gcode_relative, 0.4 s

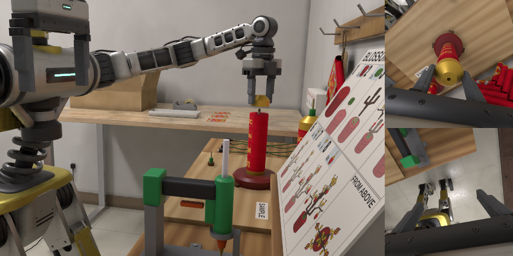R 275 -220 353, 0 0 -100, 0 -100 0, 110. L 505 378 275, 1 0 -100, 67 74 1, 55. Base. Camera 643 -654 392, -31 93 -20, 95 33 2

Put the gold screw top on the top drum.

T2 G91 G1 X-0.7 Y-1.0 Z-6.3 A0.0 B0.0 C0.0 S51.5
